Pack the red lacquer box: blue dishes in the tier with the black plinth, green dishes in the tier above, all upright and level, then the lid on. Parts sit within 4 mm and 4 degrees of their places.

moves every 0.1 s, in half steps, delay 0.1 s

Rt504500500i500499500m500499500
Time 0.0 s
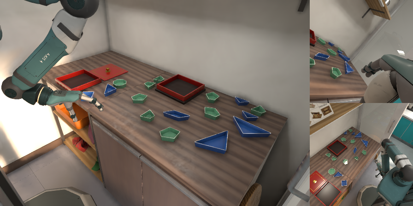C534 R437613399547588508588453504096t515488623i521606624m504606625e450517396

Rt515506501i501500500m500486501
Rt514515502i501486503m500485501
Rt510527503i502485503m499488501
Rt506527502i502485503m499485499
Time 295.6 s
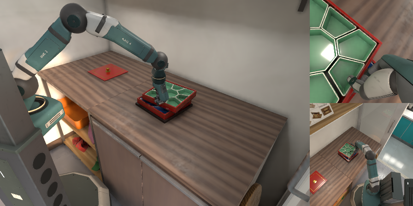C534 R501640461457580542557560444000t541553616i520547621m505540564e429538436

R500502510500502500500i501501499
R499502517500504500500i501500500
R498502522499506502500
R495502522i501498501
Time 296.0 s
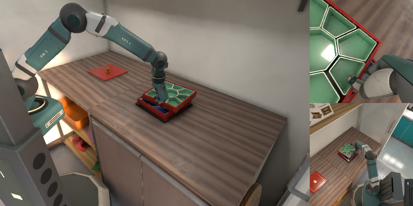C534 R501640463458580543556560443000t542555615i521548621m505540564e429537437

R495502522500504500500i500496500
R497502523500504500500i500495499
R497502523500504500500
R498502522500504500500i499495498
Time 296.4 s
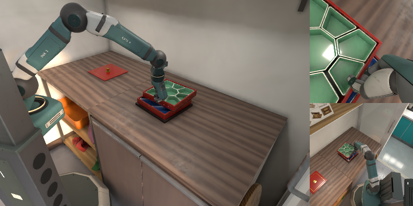C534 R501640466460580544554560441000t542554616i521548622m505540564e429538438

R503500521500504500500i499496497
R506502521499504502500i499497497
R509502520499506502500i500499498
R510502519i501499498
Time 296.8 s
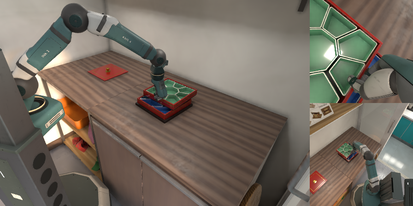C534 R501640471461580546552560439000t541554616i520547621m505540564e429538440

R513502519500504500500i501499499
R513502519500504500500i501498500
R512502517500506500500i501497500
R510502516i501495500
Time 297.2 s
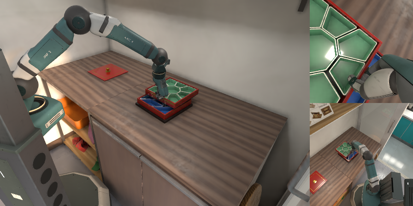C534 R503640474463580547550560438000t541554615i520548621m505540564e430540442

R507500511500502500500
hold
Ri499496498
Ri499498498
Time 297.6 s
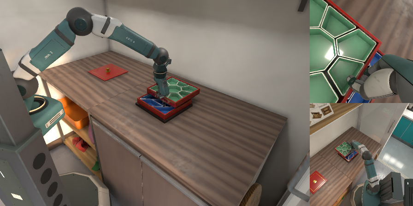C534 R504641476464580548549560437000t542553616i521546622m505540564e431542443

Ri500502501
Rt494504500i501501501
Ri501500500
R503502500
R502504501
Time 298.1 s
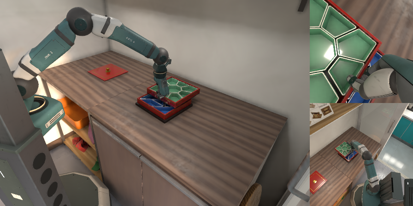C534 R504641476464580548549560437000t543553616i521548622m505540564e431542443

hold
Rt496502500i500499500
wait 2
Rt501499501i500500499
Rt502494503i500500499
Rt504491503i500500501
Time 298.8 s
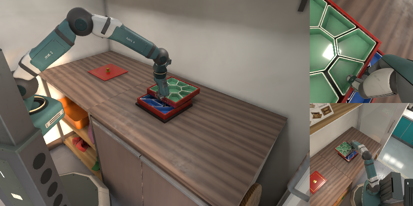C534 R505641476464580548549560437000t544553616i521548622m505540564e431542443

R502500501t506491502i500500501
Rt506496499
Rt505501498
Rt502504498
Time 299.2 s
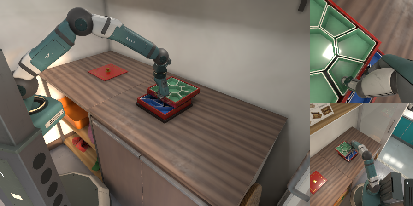C534 R504641476464580548548560437000t550544619i521548623m505540564e431542443

hold
hold
R500500500
R498498499
R498484499
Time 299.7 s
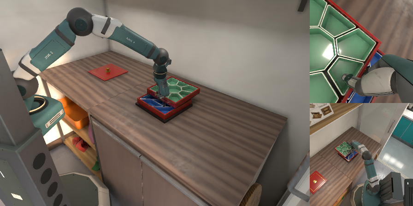C534 R504641476463580548548560437000t552548617i521548623m505540564e431542443

R498470499
R491466492500502500500
R479472485500504500500t498499501
R465484474500508500500t495498502
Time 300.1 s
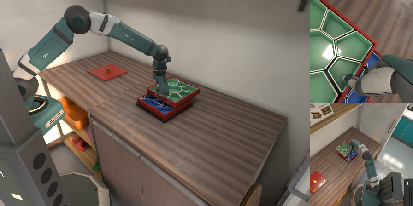C534 R504636475464580548548560436000t552548617i521548623m505540564e429539442

R454494467500508500500t493498503
R457498470499508502500t494498502
R469500477499506502500
R485502487t498499501
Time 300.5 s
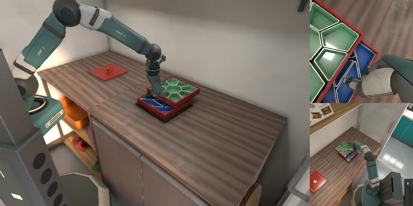C534 R496634470467580550545560434000t545546619i521548623m505540564e423532438

R494500495
hold
R499500502500500500500
hold
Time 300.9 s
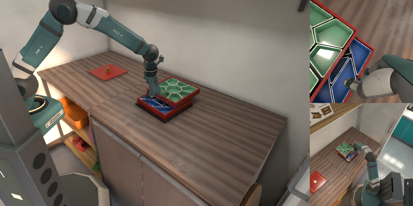C534 R494634468467580550544560433000t543545620i521548623m505540564e421531438

R500500500t498508497i500498498
Ri500496497
Rt498506497i500495497
Ri499495496
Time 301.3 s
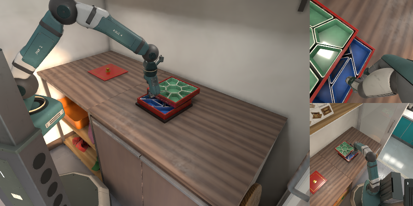C534 R494634468467580550544560433000t542552618i521545620m505540564e421531438

hold
Ri500497497
Ri500497497
Ri500497496
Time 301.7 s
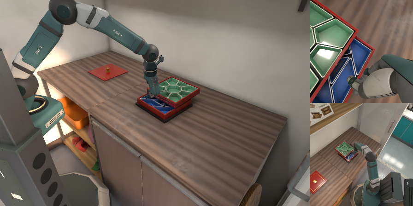C534 R494634468467580550544560433000t541553617i520540616m505540564e421531438

hold
Ri500498496
Ri500498496
Ri500498496
Ri499498496
R500502500i499498495
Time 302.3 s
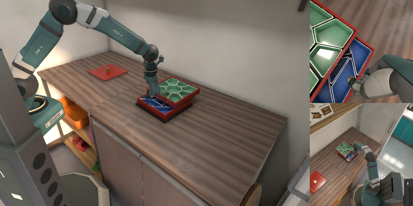C534 R494634468467580550544560433000t541553617i520535609m505540564e421531438

R499510502i499498495
R497522503i500498495
R499528504i500498495
R499528504i500498495
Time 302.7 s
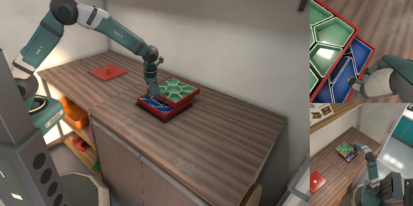C534 R493637468467580550544560433000t541553617i519533603m505540564e422531438

R499526504i500498495
R497528503i500499495
R499528502i500499495
R499528502i500499495
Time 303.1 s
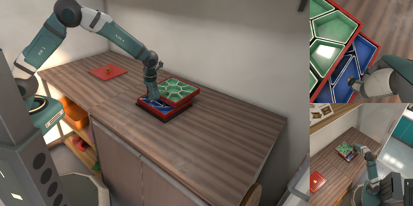C534 R493642469467580550544560433000t541553617i519531597m505540564e424534439

R499526502i500499495
R500524500i500499495
R500514500i500499495
R500506500i500500496
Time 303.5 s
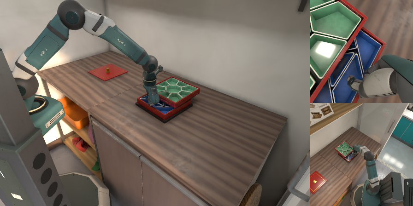C534 R493647469467580550544560433000t541553617i519531593m505540564e426536440

Rt500500499i500500496
Rt500501499i500500495
hold
R503506503i500501496
R505512504t500501499i500501496
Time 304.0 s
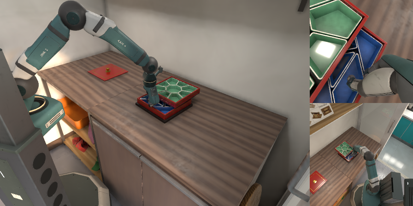C534 R493649469467580550544560433000t541554616i519531585m505540564e427536440

R506512505i500501496
R508508506i500501496m500501500
R509508508t499501499m499502501
R509508508m499503502
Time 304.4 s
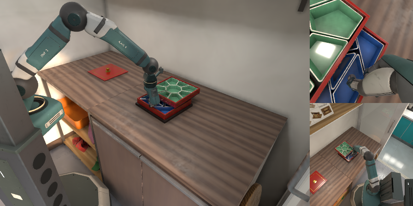C534 R494650470467580551543560433000t541555615i519532581m506539563e428537440

R506508505m499504504
R506508505i500500499m499503505
Rm499502506
Rm499501507
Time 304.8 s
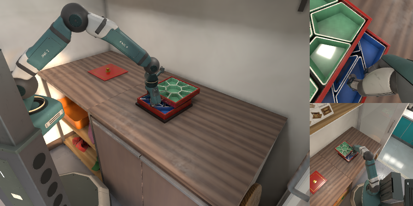C534 R495650471468580551544560433000t541556614i519533580m505541562e429538441

Rt500499500m500501507
Rt500501499
R502508501t500500499m501503505
R499502502t500497500m501504503
R496494499499496502500t501494501m501505502
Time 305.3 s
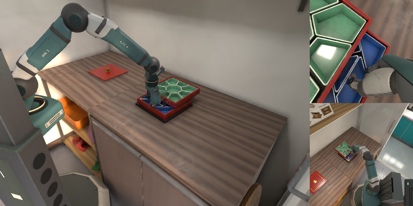C534 R495649471468580551544560433000t540556613i519533579m505539565e429538441

R497494495499482502500t501493501m501505500
R499498494500468500500t500500499m500503497
R504500495500460500500t499506498m499499497
R504500495500458500500m499496498
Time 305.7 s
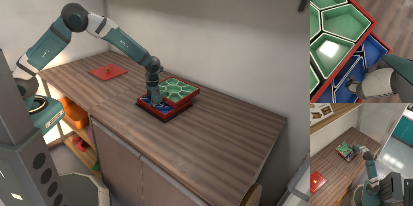C534 R495649470460580545553560440000t541551613i519533579m506545565e428538440

R505500494500456500500
R504500495500456500500m500498500
R504502498500464500500t500501500
R504504498500474500500
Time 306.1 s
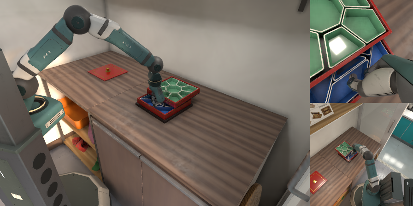C534 R495649468448580530569560460000t540556612i519533579m505541564e430540440

R501508498500486500500
R503510500
R503508503
R506502502
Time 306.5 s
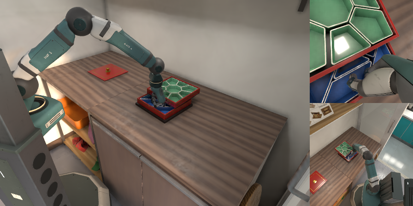C534 R496650468445580526572560466000t540556612i519533579m506541564e431541441

R506500502
R506500502
Rt500500499
R502500501t500497500
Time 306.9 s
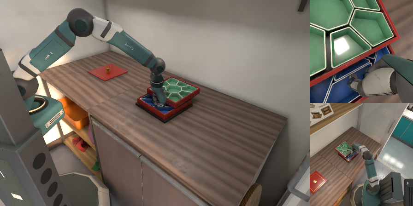C534 R497650469445580526572560466000t540556612i519533579m506541564e432542441

Rt500495501
Rt501495500
R500498500t500502498
R497486497t500505499
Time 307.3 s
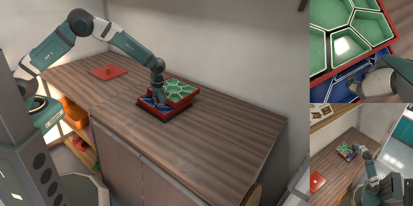C534 R497650469446580526572560466000t540552613i519533579m506541564e432542441

R495470493
R495450493
R495436496t500501501
R496440499
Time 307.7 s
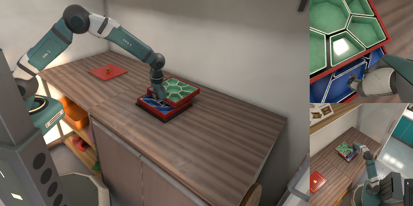C534 R496643468446580526572560466000t541556612i519533579m506541564e430539440

R498452499
R500472500
hold
hold
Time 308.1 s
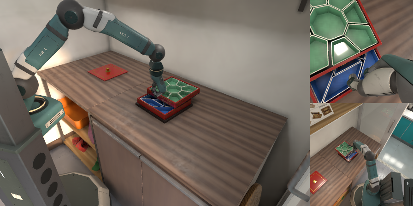C534 R496634468446580526572560466000t541556613i519533579m506541564e426535439

hold
Rt507492503i501500505
hold
Rt505493502i501500505
Ri500500505
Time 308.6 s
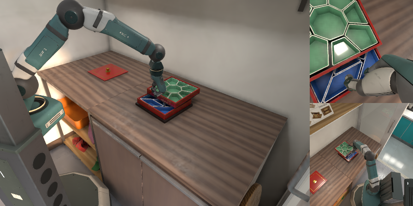C534 R496634468446580526572560466000t547550615i520533583m506541564e426535439

hold
Ri500500504
Ri500500504
Ri500500504
Ri500500504
Ri500500504
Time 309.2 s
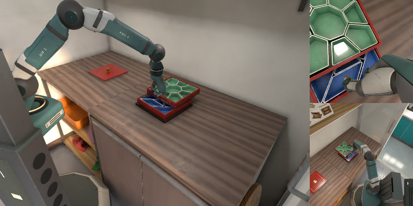C534 R496635468446580526572560466000t547547616i520532592m506541564e426535439

Ri500500504
Ri500501504
Ri500501504
R503500503500504500500i500501504
R506500502500508500500i500501504
R507500504500512500500i500501504
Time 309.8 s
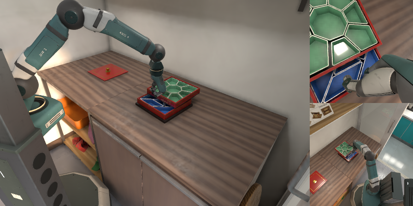C534 R496634468446580526572560465000t548547616i520533599m506541564e426535439

R505500504500512500500i500501504
R505500504500512500500t500499501i500501504
R505500504500510500500i500501504
R507500504500510500500t501499501i500502504
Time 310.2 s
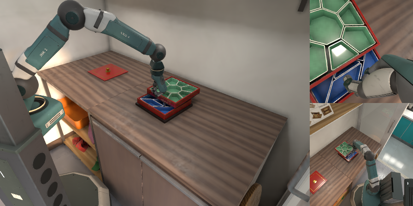C534 R498634469448580531569560459000t548547616i520535605m506541564e427536439

R506500505500512500500t501499501i500502504
R506500505500512500500t501499501i500502504
R505500504500512500500t501498501i500502504
R506500502500510500500i500503504
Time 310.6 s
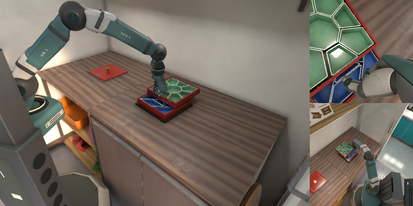C534 R499634470451580535565560454000t549546617i520537610m506541564e427536440

R507500504500510500500i500503504
R506500505500512500500i500503503
R506500505500512500500i500503503
R506498505500510500500t501499500i500503503
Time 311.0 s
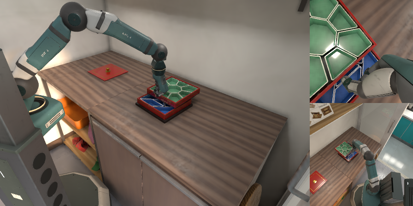C534 R500635471454580539561560448000t549544618i520541615m506541564e428537440

R507500504500510500500i500503503
R505500504500512500500i501503503
R505500504500512500500i501503503
R506500505500510500500
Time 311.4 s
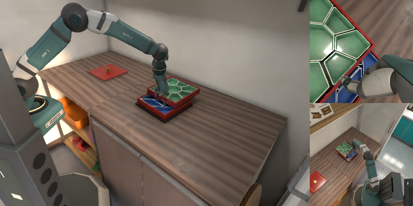C534 R502635472457580542557560444000t550544618i520545619m506541564e428538440

R507500504500510500500t499500501i500501501
R507500504500510500500
R505500504500512500500t499499501
R505500504500512500500t500498501
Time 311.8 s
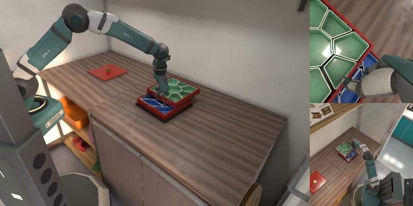C534 R503634473460580545552560440000t549544619i521547621m506541564e429539441

R506500505500510500500t500498501
R506500505501510498500
R505500504501510498500
R503498503500506500500
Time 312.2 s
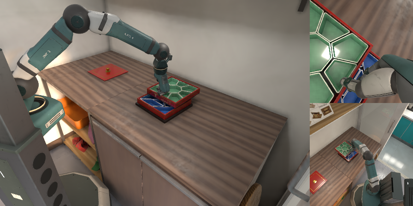C534 R505635474464580548547560436000t549542620i521547621m506541564e429539441

hold
hold
hold
R500514500
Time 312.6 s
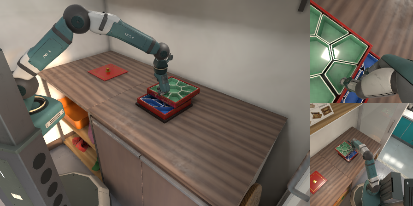C534 R505634474466580549545560434000t549541620i521547621m506541564e429539441

R500528500
R500534500
R500528500
R500524500
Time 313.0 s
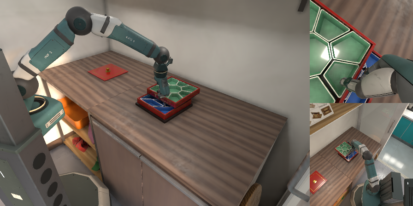C534 R505639474465580549545560434000t549541620i521547621m506541564e431541442

R500522500
R500514500
hold
hold
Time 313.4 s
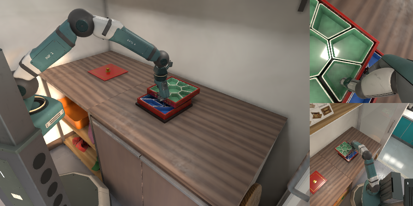C534 R505643474465580549545560434000t549541620i521547621m506541564e432543442

Rt487508500
Rt485511498
Rt484515495
Rt483519492
Rt484522489i500499499
